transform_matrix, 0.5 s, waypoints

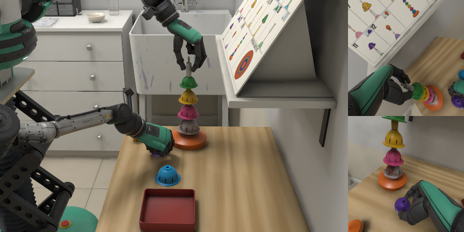R 503 -73 19, 0 44 -90, 100 -1 0, 21, tips 15 21 124, 15 70 125, 7 45 62, -10 42 56, -22 41 51. L 587 9 257, 1 0 -100, -96 26 -1, 17, tips 15 -31 125, 23 -63 125, 6 -63 125, -10 -40 66, -22 -39 59. Base. Camera 590 -1102 653, -4 89 -45, 100 4 -1
right matrix: 0.005 1.000 0.004 0.503 0.899 -0.007 0.437 -0.073 0.437 0.001 -0.900 0.019; gripper: 0.021; thumb: 0.015 0.021 0.124; index: 0.015 0.070 0.125; middle: 0.007 0.045 0.062; ring: -0.010 0.042 0.056; little: -0.022 0.041 0.051
left matrix: -0.262 -0.965 0.013 0.587 -0.965 0.263 0.003 0.009 -0.006 -0.012 -1.000 0.257; gripper: 0.017; thumb: 0.015 -0.031 0.125; index: 0.023 -0.063 0.125; middle: 0.006 -0.063 0.125; ring: -0.010 -0.040 0.066; little: -0.022 -0.039 0.059
base: 0.000 0.000 0.000

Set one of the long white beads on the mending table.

right matrix: 0.006 1.000 0.005 0.502 0.900 -0.008 0.437 -0.073 0.437 0.001 -0.900 0.014; gripper: 0.023; thumb: 0.015 0.020 0.124; index: 0.015 0.071 0.125; ring: -0.011 0.042 0.056; little: -0.021 0.041 0.052
left matrix: -0.262 -0.965 0.014 0.587 -0.965 0.262 0.003 0.009 -0.007 -0.013 -1.000 0.257; gripper: 0.000; thumb: 0.015 -0.036 0.124; index: 0.024 -0.058 0.125; middle: 0.006 -0.056 0.125; ring: -0.010 -0.041 0.066; little: -0.021 -0.039 0.060
